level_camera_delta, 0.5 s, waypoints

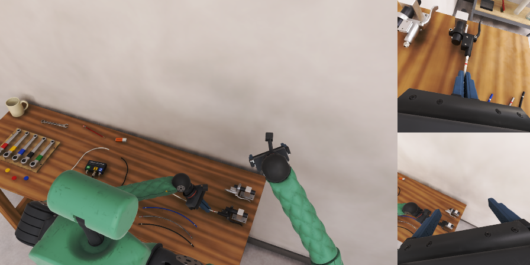R 252 1062 817, 6 63 78, 93 -33 19, 110. L 46 1589 875, 60 77 -23, -36 0 -93, 4. Camera 2480, 0 76 65, 100 0 0

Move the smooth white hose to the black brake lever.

R500500500500500500500 L517501493500500500497
